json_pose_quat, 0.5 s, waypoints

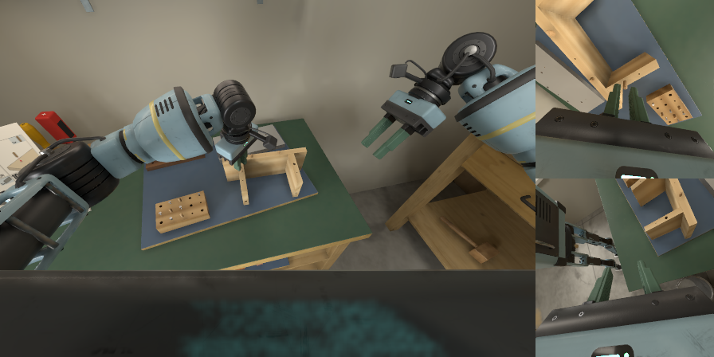R 450 -246 274, -24 56 -79, 97 11 -22, 45. L 504 79 166, 17 6 -98, -82 56 -11, 16. Base. Head 0 50. Camera 96 0 583, 64 0 -77, 0 -100 0
{"right": {"position": [0.450, -0.246, 0.274], "rotation": [0.296, -0.655, -0.684, -0.126], "gripper": 0.045}, "left": {"position": [0.504, 0.079, 0.166], "rotation": [0.092, -0.469, 0.879, -0.014], "gripper": 0.016}, "base": [0.000, 0.000, 0.000], "head": [-0.001, 0.873]}

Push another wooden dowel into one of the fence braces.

{"right": {"position": [0.450, -0.246, 0.275]}, "left": {"position": [0.504, 0.079, 0.163], "rotation": [0.091, -0.469, 0.878, -0.013], "gripper": 0.000}}
